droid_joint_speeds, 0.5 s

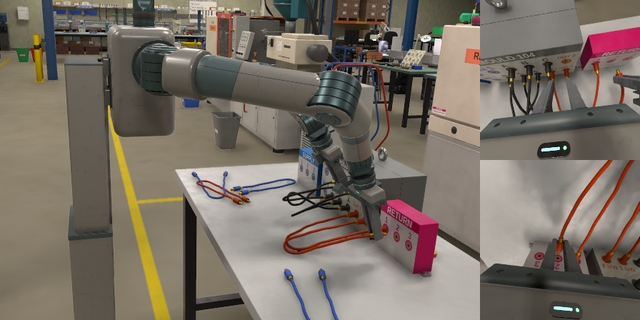R joints 88 44 -124 94 -116 45 -114, 684 -320 943, 33 0 -94, -1 100 0, 17. L joints 81 0 -103 85 -131 76 -85, 679 -118 1023, 51 0 -86, 0 -100 1, 32. Torso joints 895. Base. Camera -99 -1466 1544, 29 92 -28, 96 -29 3

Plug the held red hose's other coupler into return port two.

[-0.04, -0.05, 0.01, -0.10, 0.04, -0.03, -0.05, 1.00, 0.00, 0.03, -0.01, 0.06, -0.01, 0.01, 0.03, 0.75, 0.000, 0.000, 0.000, 0.000]
